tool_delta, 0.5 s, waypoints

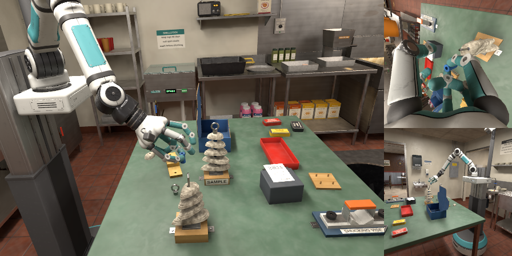R -49 371 648, 72 69 -5, -52 58 63, 40, tips 0 -49 146, 11 -6 143, -12 -17 93, -9 10 143, -47 -15 147. Base. Camera 633, -2 41 91, 100 5 0

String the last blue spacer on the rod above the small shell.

R511500496500501501485t500500501i489506493m500501500r509493493l500499500 B500500500
